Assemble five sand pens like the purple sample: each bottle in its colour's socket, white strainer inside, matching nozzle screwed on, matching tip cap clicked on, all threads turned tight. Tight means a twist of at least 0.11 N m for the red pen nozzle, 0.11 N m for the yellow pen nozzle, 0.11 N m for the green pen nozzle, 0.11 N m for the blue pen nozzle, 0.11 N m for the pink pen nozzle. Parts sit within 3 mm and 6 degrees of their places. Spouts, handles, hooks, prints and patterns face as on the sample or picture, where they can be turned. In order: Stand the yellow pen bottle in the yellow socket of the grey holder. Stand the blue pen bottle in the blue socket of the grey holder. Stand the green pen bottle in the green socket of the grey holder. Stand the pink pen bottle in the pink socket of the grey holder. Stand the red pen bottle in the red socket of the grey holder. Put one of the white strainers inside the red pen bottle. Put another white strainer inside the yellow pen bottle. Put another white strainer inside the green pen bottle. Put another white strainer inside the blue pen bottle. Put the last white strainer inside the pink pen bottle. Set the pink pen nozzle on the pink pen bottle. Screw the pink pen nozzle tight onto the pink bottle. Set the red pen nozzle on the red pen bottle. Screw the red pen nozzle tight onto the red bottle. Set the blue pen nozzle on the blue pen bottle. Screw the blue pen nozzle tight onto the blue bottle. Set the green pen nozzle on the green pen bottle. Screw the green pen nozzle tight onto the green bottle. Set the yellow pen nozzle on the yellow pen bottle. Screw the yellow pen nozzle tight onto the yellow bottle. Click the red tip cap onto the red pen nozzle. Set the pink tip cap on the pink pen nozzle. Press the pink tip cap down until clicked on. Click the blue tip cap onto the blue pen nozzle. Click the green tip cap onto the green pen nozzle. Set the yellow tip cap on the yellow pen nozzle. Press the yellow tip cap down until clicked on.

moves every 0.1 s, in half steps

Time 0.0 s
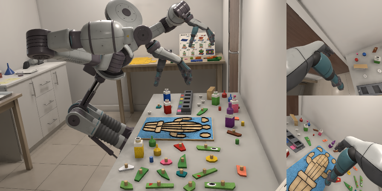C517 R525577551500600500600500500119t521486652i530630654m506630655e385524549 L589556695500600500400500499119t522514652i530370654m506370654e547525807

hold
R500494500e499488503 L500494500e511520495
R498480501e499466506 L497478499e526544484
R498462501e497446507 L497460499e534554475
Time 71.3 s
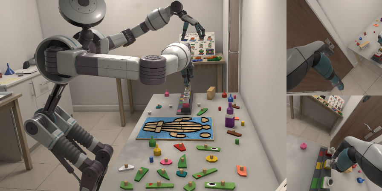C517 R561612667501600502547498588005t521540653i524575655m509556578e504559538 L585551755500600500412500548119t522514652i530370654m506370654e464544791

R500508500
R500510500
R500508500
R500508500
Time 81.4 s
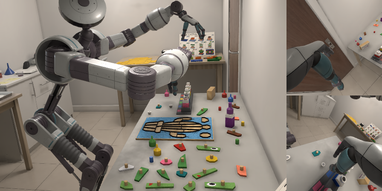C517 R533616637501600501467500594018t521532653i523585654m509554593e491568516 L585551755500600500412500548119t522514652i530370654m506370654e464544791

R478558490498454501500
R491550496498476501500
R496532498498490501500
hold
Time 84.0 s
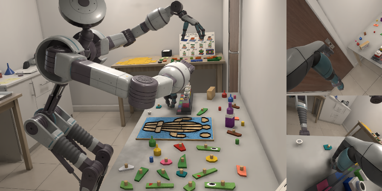C517 R530634636500600500447500585003t521540653i524575655m509554589e491578520 L585551755500600500412500548119t522514652i530370654m506370654e464544791

R511454498500506500500m500500496e505472497
R530432496500526500500t502512497m500500496e502458485
R547422492500548500500e496452474
R559420489500562500500m500500496e492450468
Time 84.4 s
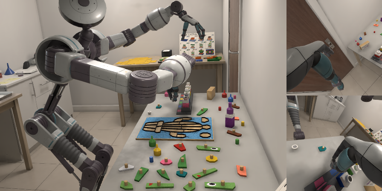C517 R535622635500600499462501592004t521541653i524575655m509554584e492571517 L585551755500600500412500548119t522514652i530370654m506370654e464544791

R562418490500568500500e490446469
R562424490501568497500m500501497e491442470
R559430492501564497500e493444476
R550456490501552497500e495460484
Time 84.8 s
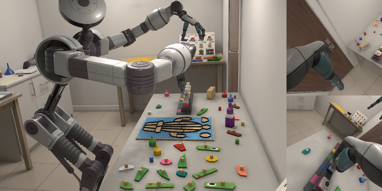C517 R547607633500600499507501600004t521541653i524575655m509555580e490559512 L585551755500600500412500548119t522514652i530370654m506370654e464544791

R540484492502538499500t503512497m500501498e498476492
R523520495500522500500e498500497
R513534499500510500500e497512499
R504530500499504498500
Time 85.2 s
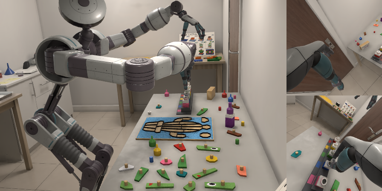C517 R553608632500600499525501597005t522540653i524575655m509556578e490557511 L585551755500600500412500548119t522514652i530370654m506370654e464544791

hold
hold
hold
hold
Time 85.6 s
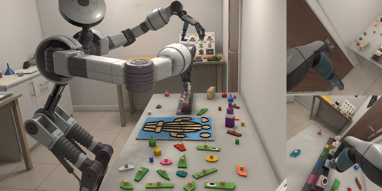C517 R553609632501600499526501597005t522540653i524575655m509556578e490558511 L585551755500600500412500548119t522514652i530370654m506370654e464544791

R500502500502500499500
R500508500
R502512499504500500500
R502512499
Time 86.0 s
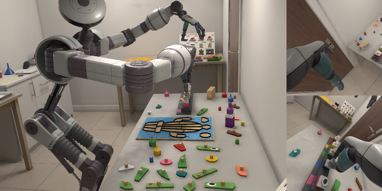C517 R553610632501600500526500597005t522540653i524575655m509556578e489559510 L585551755500600500412500548119t522514652i530370654m506370654e464544791

R500510500
R500508500
R500510500
R500510500
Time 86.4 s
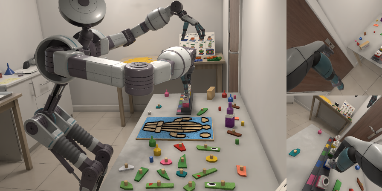C517 R554613632501600501526499597005t522540653i524575655m509556578e489561510 L585551755500600500412500548119t522514652i530370654m506370654e464544791

R500510500
R500508500
R500508500
R500506500
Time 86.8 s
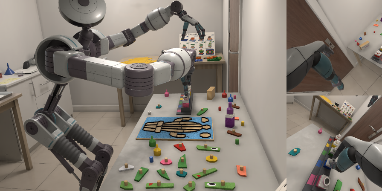C517 R554614632501600501526499597005t522540653i524575655m509556578e489562510 L585551755500600500412500548119t522514652i530370654m506370654e464544791

hold
hold
hold
R500500500500502500500t501507498i501494498
R500500500500504500500t500501500i500499500
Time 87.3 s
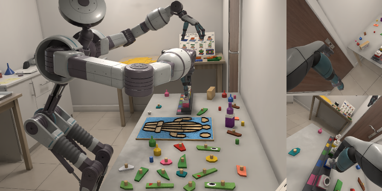C517 R554614632501600501527499596005t522540653i524575655m509556578e489562510 L585551755500600500412500548119t522514652i530370654m506370654e464544791

Rt500499500i500501500
hold
Rt500499500
R500498500t500499500i500501500
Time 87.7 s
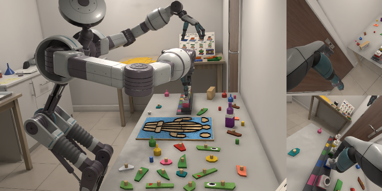C517 R554614632501600501528499596008t521538653i524577655m509556578e488562510 L585551755500600500412500548119t522514652i530370654m506370654e464544791

R497486499500498500500t500496500i499504500
R492472498500496500500t501491500i499509500m500499506
R474472492500496500500t500494500i499507500m500499505
R450484484500496500500m500499510e478486469
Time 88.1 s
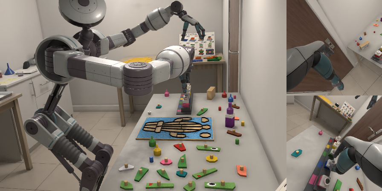C517 R550610631501600501525499597018t522531653i523584655m509555583e488560509 L585551755500600500412500548119t522514652i530370654m506370654e464544791

R422496475500492500500m500500506e465494454
R401502469500486500500m500501505e456500447
R390510467498482501500m500500503e452504445
R387512466499480503500m500500503e449510447
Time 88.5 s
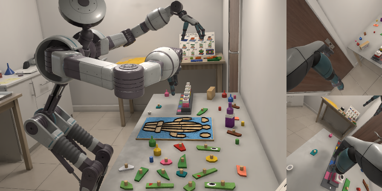C517 R531611625502600500516499599018t521531653i523585655m509555590e480560499 L585551755500600500412500548119t522514652i530370654m506370654e464544791

R387514466499480503500e448510450
R387516466499480503500m500500502e446508451
R390524467498482504500e448514457
R400532470498482504500e451516462
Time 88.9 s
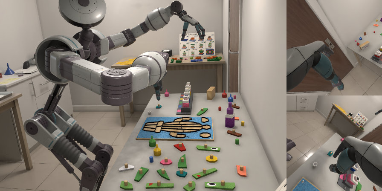C517 R509614618501600500503500600018t521531653i523585655m509554592e469562488 L585551755500600500412500548119t522514652i530370654m506370654e464544791

R417542476499484503500e458520470
R437550482499488503500e468520478
R463550490
R483542496
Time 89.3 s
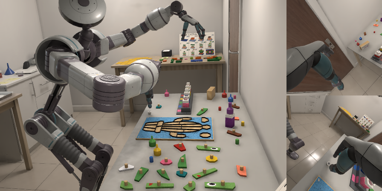C517 R498624615500600500497500600018t521531653i523585655m509554592e462566484 L585551755500600500412500548119t522514652i530370654m506370654e464544791

R496526498501498502500
R499510498
hold
R500500500
hold
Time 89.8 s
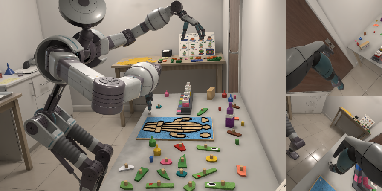C517 R497626614500600500496500600018t521531653i523585655m509554592e461568483 L585551755500600500412500548119t522514652i530370654m506370654e464544791

R500510500
R500524500
R500536500
R500536500
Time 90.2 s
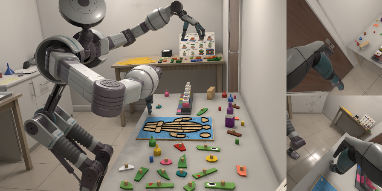C517 R497631614499600500496500600018t521531653i523585655m509554592e461570484 L585551755500600500412500548119t522514652i530370654m506370654e464544791

R501528502
hold
R500504500
hold
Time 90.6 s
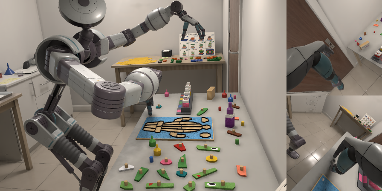C517 R497633615500600500496500600018t521531653i523585655m509554592e460572484 L585551755500600500412500548119t522514652i530370654m506370654e464544791

hold
Rt500502500i500496500
R500502500t500506500i501493500
Rt500509500i501490500
Rt500511500
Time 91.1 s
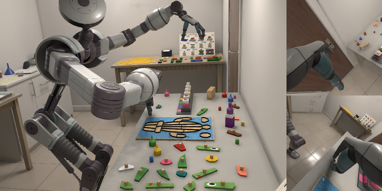C517 R497634614500600500496500600010t521536653i523578655m509554592e460572484 L585551755500600500412500548119t522514652i530370654m506370654e464544791

Rt500504500i501493500
Rt500500499i500496499
Rt500504498i501492497m500500499
Rt501510497i502489496m500499496
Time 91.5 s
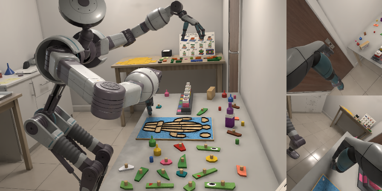C517 R497634614500600500496500600006t521538653i524575655m509554592e460572484 L585551755500600500412500548119t522514652i530370654m506370654e464544791

Rt502513497i502489497
R501498502m500500496
R504484500m500500496
R512468500500502500500m500500496
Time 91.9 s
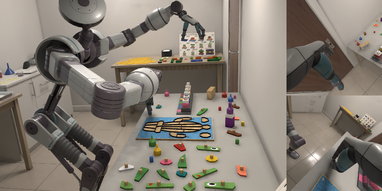C517 R498633614500600500496500600004t521540653i524574655m509554587e460572484 L585551755500600500412500548119t522514652i530370654m506370654e464544791

R535454500500508500500m500500496e515472505
R561452500498514501500e524466509
R587448500497526499500m500500496e529464513
R602446501499536498500e527468514
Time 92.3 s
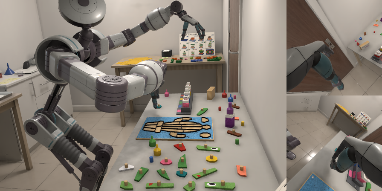C517 R508623614500600500506500600004t521540653i524574655m509554583e464566486 L585551755500600500412500548119t522514652i530370654m506370654e464544791

R609444498499544498500e528466515
R611444497500544500500i501489496m500501498e530468519
R612446499499544498500e532472522
R612450499501542497500e536468527
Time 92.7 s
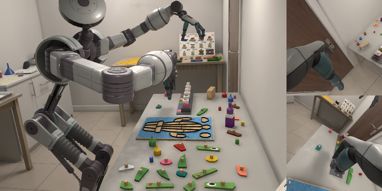C517 R531612614499600499535501594005t521540653i524574655m509555580e471560490 L585551755500600500412500548119t522514652i530370654m506370654e464544791

R600462499501536497500
R584478500499526498500
R558498499498514497500
R532516499499506498500
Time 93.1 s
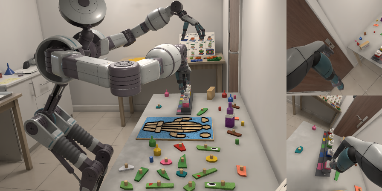C517 R548607614500600499552501586005t521540653i524574655m509555579e477556495 L585551755500600500412500548119t522514652i530370654m506370654e464544791

R513518499
hold
R500500500501500497500
hold
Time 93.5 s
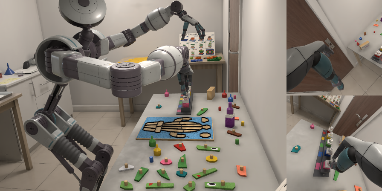C517 R550609614500600499553501585005t521540653i524574655m509555579e477557495 L585551755500600500412500548119t522514652i530370654m506370654e464544791

hold
R500502500
R500508500
R501512502501500502500
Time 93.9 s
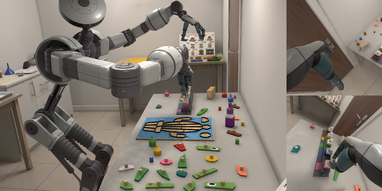C517 R550610614500600499553501585005t521540653i524574655m509555579e477558495 L585551755500600500412500548119t522514652i530370654m506370654e464544791

R501512502
R500510500
R500510500
R498510501
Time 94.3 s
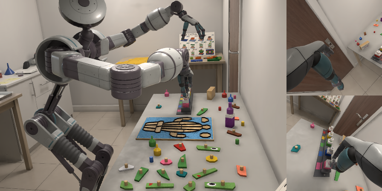C517 R550612614500600500553501585005t521540653i524574655m509555579e477559495 L585551755500600500412500548119t522514652i530370654m506370654e464544791

R498508501
R500508500
R502508499
R500510500t503512497m500501499
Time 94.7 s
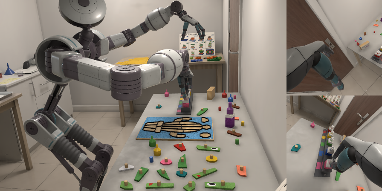C517 R549614615500600500553501585005t521540653i524574655m509555579e477560496 L585551755500600500412500548119t522514652i530370654m506370654e464544791

R500506500
hold
hold
hold
R500500500500502500500t501506499i501495499
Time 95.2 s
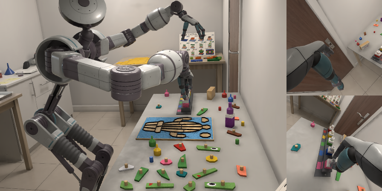C517 R549614615500600500553501585005t522539653i524574655m509556578e477561496 L585551755500600500412500548119t522514652i530370654m506370654e464544791

R500500500500504500500t499500500i500499500
Rt500499500i500501500
R500500500500502500500
Rt501499500i500501500
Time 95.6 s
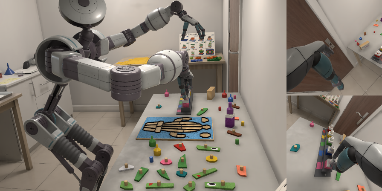C517 R550614615500600500554501584008t521538653i524576655m509556578e477561496 L585551755500600500412500548119t522514652i530370654m506370654e464544791

R500496500
R498480504500498500500t500495500i499505500m500500501e504482502
R497464511500496500500t500492499i499509499m500500502
R490458537t500490500i499512500m500498509
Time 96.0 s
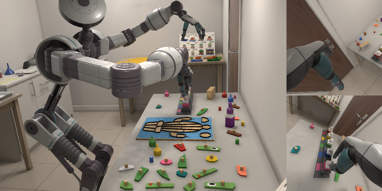C517 R549610616500600500553500585017t522532653i523582655m509556580e477558496 L585551755500600500412500548119t522514652i530370654m506370654e464544791

R483470564t500493500i499509500m500499506
R476480599m500499509e552488557
R473492617500504500500m499500507e560488571
R470500627e563492579
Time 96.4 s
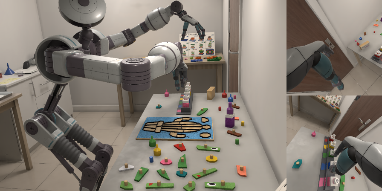C517 R544606636499600499554501584025t522527653i522589655m509554591e486555506 L585551755500600500412500548119t522514652i530370654m506370654e464544791

R468506628500504500500
R470506627m500500501
R470508627502504499500m500500501e554504596
R470510627502504499500
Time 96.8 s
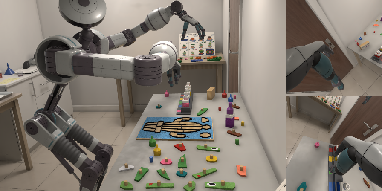C517 R538608661499600499556501583025t522526653i522589655m508554592e498556525 L585551755500600500412500548119t522514652i530370654m506370654e464544791

R470512627502504499500
R469518625502504499500
R470526619e535514610
R474536603501502497500
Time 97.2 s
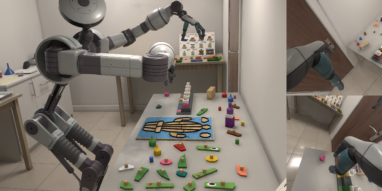C517 R532612686499600500558501582025t522526653i522589655m508554593e507559547 L585551755500600500412500548119t522514652i530370654m506370654e464544791

R481544580501502497500
R488548550
R496546524
R499530506
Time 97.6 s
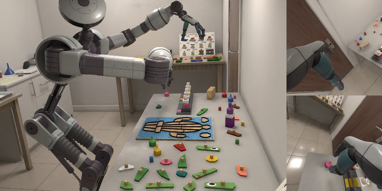C517 R530621695500600499559500581025t522526653i522589655m508554593e509564558 L585551755500600500412500548119t522514652i530370654m506370654e464544791

R500512500
hold
hold
hold
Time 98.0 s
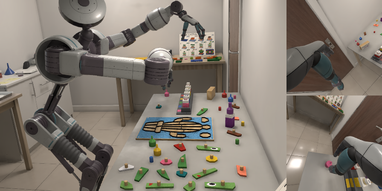C517 R529621695500600500559500581025t522526653i522589655m508554593e508565558 L585551755500600500412500548119t522514652i530370654m506370654e464544791

R500516500
R500532500
R500544500e497520502
R500542500
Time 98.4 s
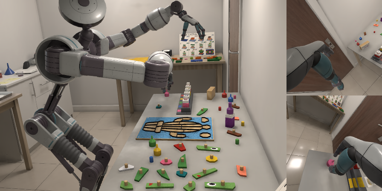C517 R530628695500600500559500581025t522526653i522589655m508554593e508568558 L585551755500600500412500548119t522514652i530370654m506370654e464544791

R500538500
R500532500
R500520500
hold
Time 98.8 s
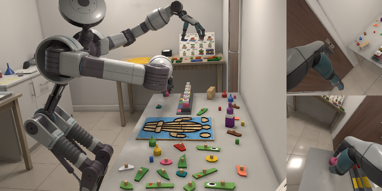C517 R529633695500600500559500581025t522526653i522589655m508554593e507572558 L585551755500600500412500548119t522514652i530370654m506370654e464544791

hold
R500500500
hold
R500502500t500504500i500495500
Rt500507500i501492500
R500502500t500510500i501489500
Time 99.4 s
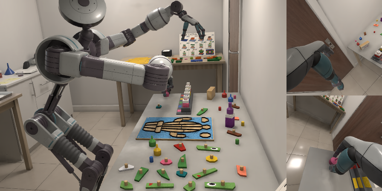C517 R529633695500600500559500581017t522531653i523584655m508554593e507572558 L585551755500600500412500548119t522514652i530370654m506370654e464544791

R500502500t500510500i501494500
Rt500504500i501495500
Rt500504498i501493498
Rt501514495i502481494m500500497
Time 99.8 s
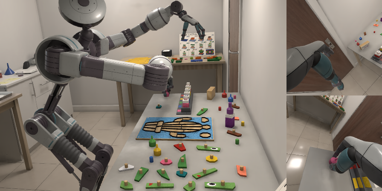C517 R529633695500600500559500581012t521534653i524580655m508554593e507572558 L585551755500600500412500548119t522514652i530370654m506370654e464544791

Rt503525491i504473490m500499496
Rt504528491i505472490
Rt504529490i505471489m500500496
R501490497m500500496
